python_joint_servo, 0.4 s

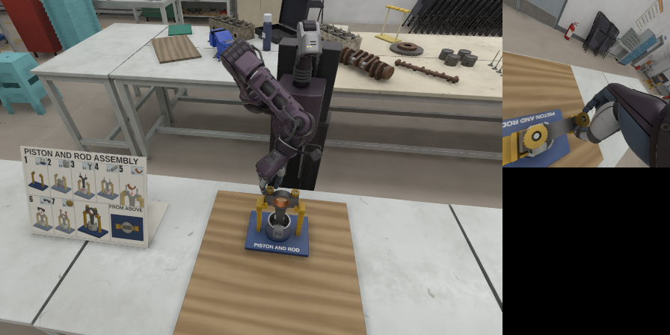R joints 141 3 -127 97 108 -76 115, 489 3 229, 0 1 -100, 76 -64 0, 16, tips 11 19 104, 12 58 106, 6 37 54, -8 34 50, -18 34 45. Torso joints 558. Base. Camera 998 110 789, -70 -23 -68, -30 95 0
arm.servo_j([2.468, 0.049, -2.221, 1.689, 1.879, -1.330, 2.014])
arm.gripper.move(0.016)
arm.move_thumb(0.011, 0.019, 0.104)
arm.move_index(0.012, 0.058, 0.106)
arm.move_middle(0.006, 0.037, 0.054)
arm.move_ring(-0.008, 0.034, 0.050)
arm.move_little(-0.018, 0.034, 0.045)
torso.move(0.558)
base.move(0.000, 0.000, 0.000)

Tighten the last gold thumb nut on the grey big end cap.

arm.servo_j([2.441, 0.237, -2.144, 1.856, 1.667, -1.140, 1.684])
arm.gripper.move(0.015)
arm.move_thumb(0.012, 0.020, 0.104)
arm.move_index(0.013, 0.059, 0.106)
arm.move_middle(0.005, 0.037, 0.061)
arm.move_ring(-0.008, 0.033, 0.053)
arm.move_little(-0.017, 0.033, 0.049)
